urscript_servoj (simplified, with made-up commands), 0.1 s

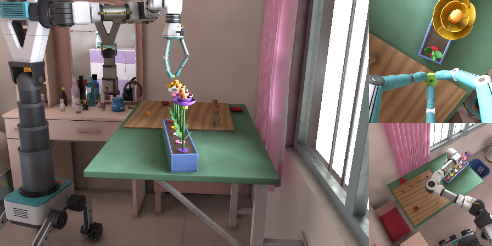R joints 94 44 81 113 86 95 -83, -4 -729 1037, 0 -1 -100, -27 96 -1, 16, tips 0 -13 199, 13 8 199, -12 8 199. Torso joints 386. Base. Camera -1363 -1177 1253, 92 27 -28, 28 -96 2
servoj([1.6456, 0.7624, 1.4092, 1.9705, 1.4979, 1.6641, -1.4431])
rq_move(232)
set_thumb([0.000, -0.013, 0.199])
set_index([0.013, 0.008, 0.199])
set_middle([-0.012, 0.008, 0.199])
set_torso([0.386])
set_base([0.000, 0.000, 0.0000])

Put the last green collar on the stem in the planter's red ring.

servoj([1.6347, 0.8012, 1.4197, 1.9563, 1.5077, 1.6559, -1.5885])
rq_move(254)
set_thumb([0.000, -0.004, 0.196])
set_index([-0.002, -0.001, 0.193])
set_middle([0.002, 0.001, 0.194])
set_torso([0.389])
set_base([0.000, 0.000, -0.0002])
